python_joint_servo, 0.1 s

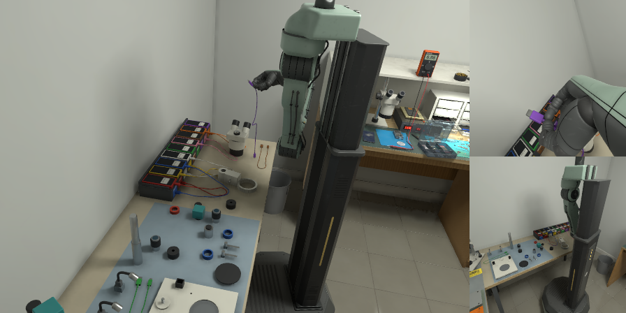R joints 113 12 137 72 -111 43, 177 -375 1181, 84 23 -49, 20 -97 -11, 0, tips 22 45 129, 25 62 131, 8 54 76, -13 52 68. Torso joints 693. Base. Camera 406 1177 1745, -9 -85 -52, -100 7 6
arm.servo_j([1.971, 0.215, 2.384, 1.249, -1.939, 0.748])
arm.gripper.move(0.000)
arm.move_thumb(0.022, 0.045, 0.129)
arm.move_index(0.025, 0.062, 0.131)
arm.move_middle(0.008, 0.054, 0.076)
arm.move_ring(-0.013, 0.052, 0.068)
torso.move(0.693)
base.move(0.000, 0.000, 0.000)

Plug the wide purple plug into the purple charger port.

arm.servo_j([1.959, 0.281, 2.316, 1.404, -1.920, 0.779])
arm.move_thumb(0.023, 0.052, 0.126)
arm.move_index(0.026, 0.056, 0.127)
arm.move_ring(-0.013, 0.051, 0.068)
